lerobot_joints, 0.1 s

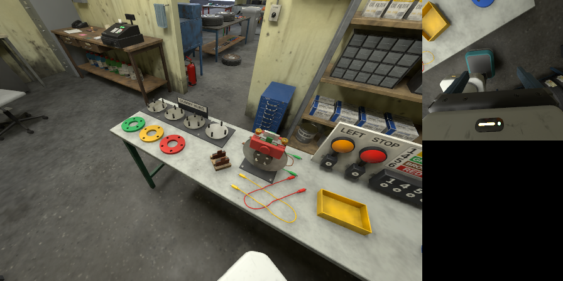R joints 36 -4 104 0 80 -36, 365 -226 349, 0 0 -100, 0 -100 0, 110. Torso joints 426. Base. Head 54 46. Camera -29 216 658, 41 57 -72, 81 -58 0
{"j1.pos": 36.5, "j2.pos": -4.1, "j3.pos": 103.8, "j4.pos": -0.1, "j5.pos": 80.4, "j6.pos": -36.5, "grip.pos": 100, "t1.pos": 425.5, "forward.pos": 0.0, "left.pos": 0.0, "turn_left.pos": 0.0, "pan.pos": 54.4, "tilt.pos": 45.9}

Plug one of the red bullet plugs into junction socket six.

{"j1.pos": 36.8, "j2.pos": -4.1, "j3.pos": 103.8, "j4.pos": 0.0, "j5.pos": 80.4, "j6.pos": -36.8, "grip.pos": 100, "t1.pos": 425.5, "forward.pos": 18.7, "left.pos": 3.6, "turn_left.pos": 6.1, "pan.pos": 54.4, "tilt.pos": 45.9}
